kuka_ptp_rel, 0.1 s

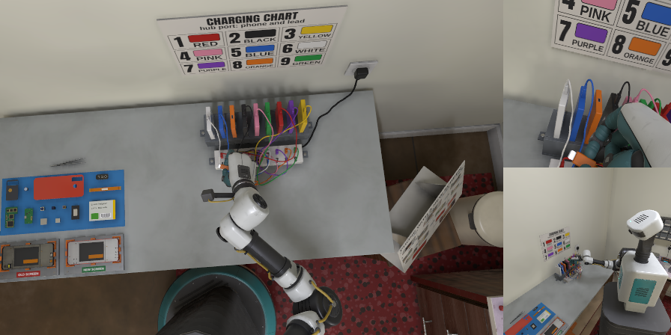R joints -2 43 119 20 -69 66, 476 -384 1020, 31 27 -91, 78 -62 8, 1, tips 18 35 106, 18 57 108, 6 45 63, -10 43 56, -22 42 51. Torso joints 430. Base. Camera 275 -367 2091, 15 -7 -99, -49 -87 -1

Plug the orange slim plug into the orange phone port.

PTP_REL {A1 2.56, A2 -0.44, A3 -2.22, A4 0.07, A5 -1.37, A6 -0.80}
GRIP(0.1)
